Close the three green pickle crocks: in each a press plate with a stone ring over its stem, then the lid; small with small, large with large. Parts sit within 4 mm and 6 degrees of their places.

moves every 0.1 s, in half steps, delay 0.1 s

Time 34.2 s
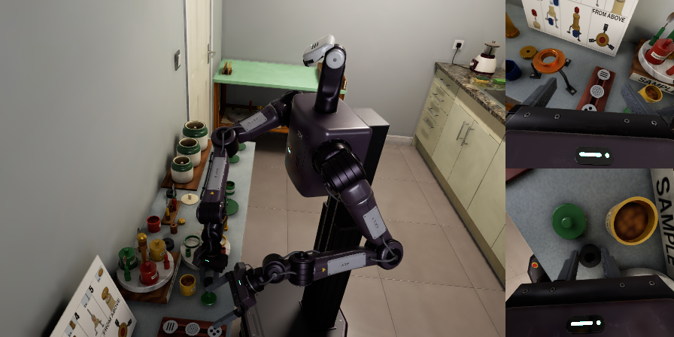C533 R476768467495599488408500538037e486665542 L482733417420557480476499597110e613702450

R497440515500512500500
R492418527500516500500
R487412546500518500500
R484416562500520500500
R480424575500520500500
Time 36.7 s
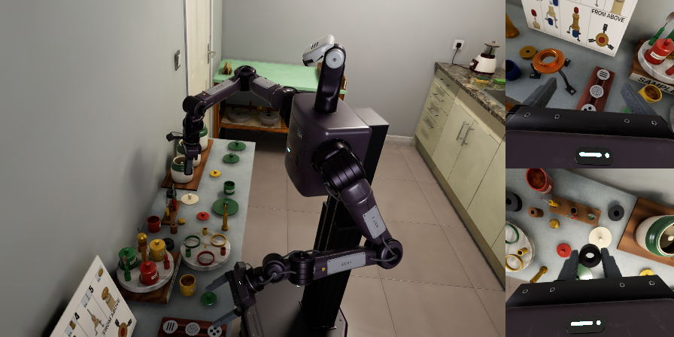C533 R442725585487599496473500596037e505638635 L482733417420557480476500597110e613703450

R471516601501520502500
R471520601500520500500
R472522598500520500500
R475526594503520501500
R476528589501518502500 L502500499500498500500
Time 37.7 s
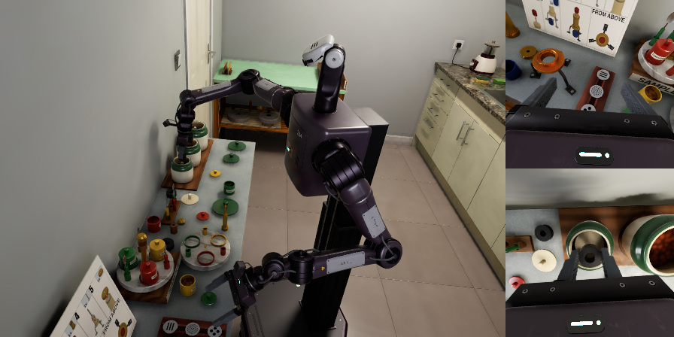C533 R429736628486599500502501600037e508642637 L482733417421557480475500597110e613703450

R503496496
hold
hold
R503498496
R503496494
hold
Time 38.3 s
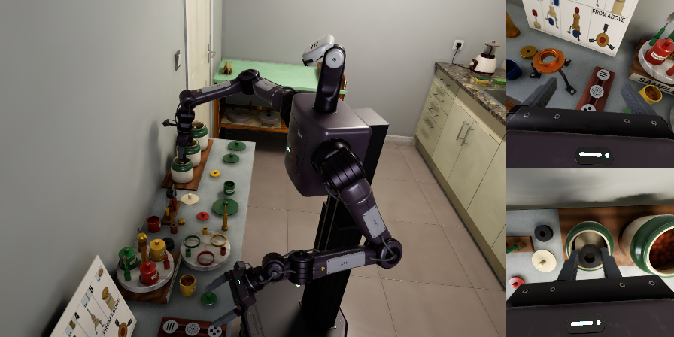C533 R429736628486599500502501600037e508642637 L482733417421557480475500597110e613703450

hold
hold
R502510499503502501500
R500524500
R500530500
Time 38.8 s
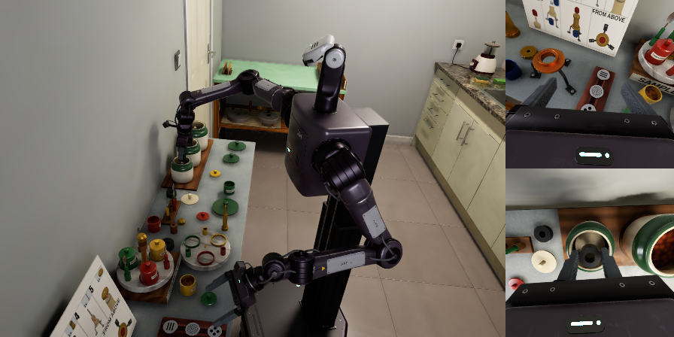C533 R429738628486599501503499600037e508642637 L482733417421557480475500597110e613703450

R502532499
R504530500
R503528498
R502522499 L503498498
R502518499
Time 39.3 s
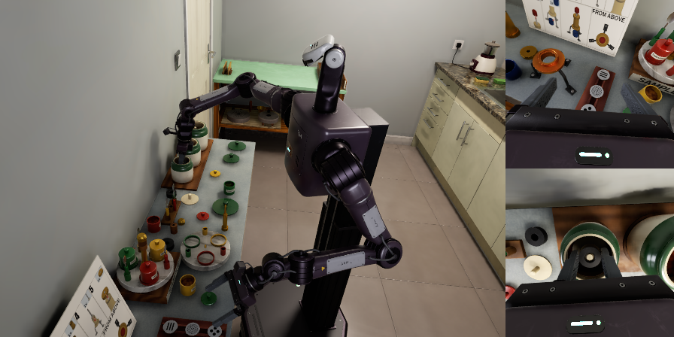C533 R429748628486599501503499600037e505646635 L482733417421557480475500597110e613703450

hold
R503500498
hold
hold
R502498499
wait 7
R502498499500500500510
R502498499500500500505
hold
hold
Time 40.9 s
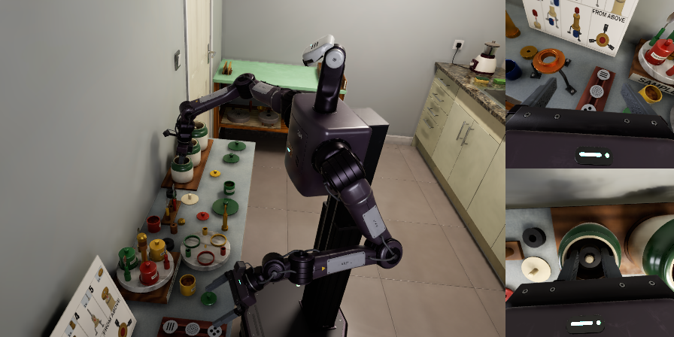C533 R429749628486599501503500600037e505646634 L482733417421557480475500597110e613703450

hold
hold
R503494498
R503486498
R502474499
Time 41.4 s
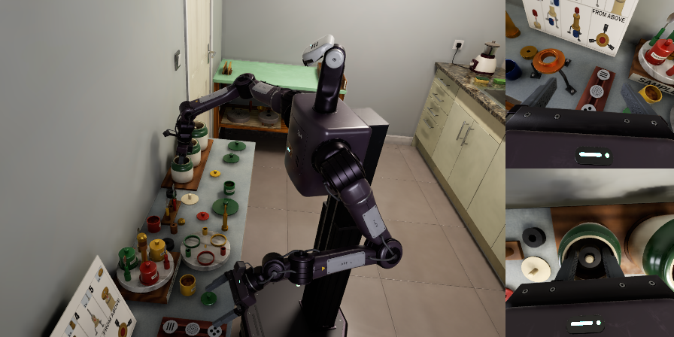C533 R429748628486599501503499600042e505646635 L482733417421557480475500597110e613703450

R502454499
R504438491500498500500
R503440457500492500500
R504452425500486500500
R504468404500482500500
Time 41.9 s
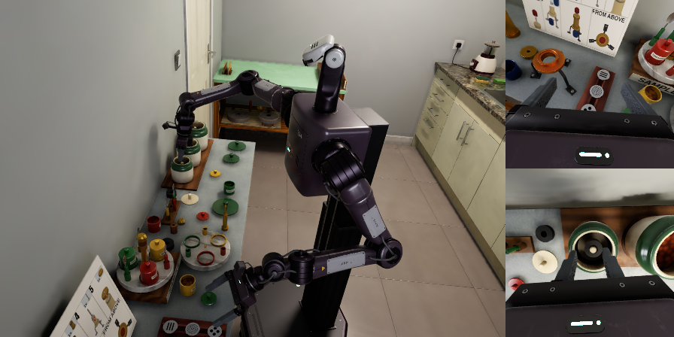C533 R429735622486599500499500600042e507642636 L482733417421557480475500597110e613703450

R502478396500482500500
R503486395500482500500
R503488395500482500500e461492471
R505492394499482498500e458490466
R505494394499482498500
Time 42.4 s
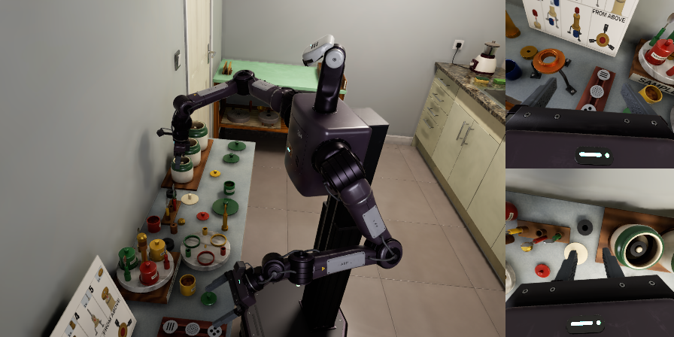C533 R429731593486599498481499598042e499640630 L482733417421557480475500597110e613702450

R505498394500482500500
R505498394500482500500
R504500397500482500500
R503504395500482500500
R503506395500482500500
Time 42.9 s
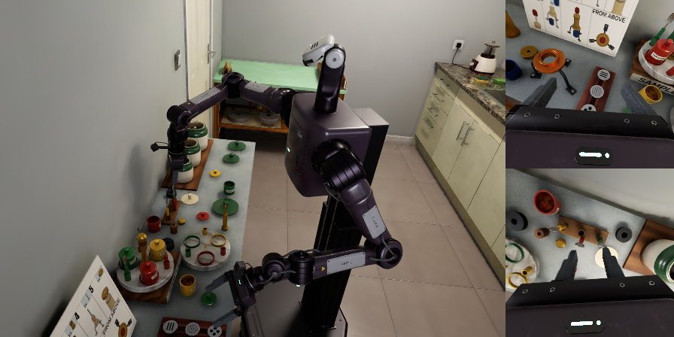C533 R430731564487599496465499594042e487641616 L482733417421557480475500597110e613703450

R504506397498482501500
R504510397498482501500e461502426
R504514400500482500500
R503514402500484500500
R504516409498484501500
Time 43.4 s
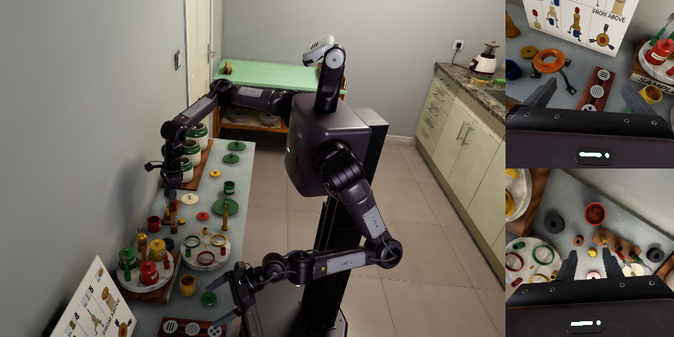C533 R430734535488599494449500586042e477643595 L482733417421557480475500597110e613703450

R504514429498488501500
R504512454500492500500
R503506480
hold
R502498503498500501500
